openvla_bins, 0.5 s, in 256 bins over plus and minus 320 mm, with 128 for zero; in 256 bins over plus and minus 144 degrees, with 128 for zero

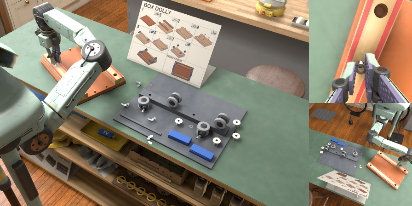R -472 -205 1539, -3 72 69, 54 -57 61, 12. Base. Camera 1894, 2 -72 -69

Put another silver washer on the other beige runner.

128 131 131 128 128 128 0 128 128 128
